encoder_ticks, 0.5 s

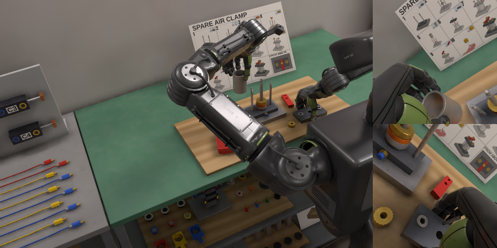R joints 99 45 -109 129 48 -75 93, 435 -135 29, 1 -1 -100, 100 1 1, 52, tips 16 13 125, 20 80 125, 4 79 125, -13 79 121, -28 74 109. L joints 123 28 -104 98 84 -76 73, 527 78 222, -1 0 -100, -100 -3 1, 38, tips 17 -23 124, 22 -75 126, 3 -78 126, -13 -70 121, -28 -72 109. Torso joints 366. Base. Camera -442 588 910, 75 -22 -63, -38 -92 -12
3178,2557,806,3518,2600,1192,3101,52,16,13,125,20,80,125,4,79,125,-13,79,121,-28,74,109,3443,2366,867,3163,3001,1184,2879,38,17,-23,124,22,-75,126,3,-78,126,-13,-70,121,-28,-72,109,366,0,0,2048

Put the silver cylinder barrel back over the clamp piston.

3176,2556,805,3517,2597,1192,3102,37,18,52,115,20,58,121,4,67,123,-12,75,121,-28,74,109,3457,2225,899,3049,3044,1152,2901,23,20,-55,112,21,-53,120,4,-65,122,-13,-70,121,-28,-72,109,366,0,0,2048
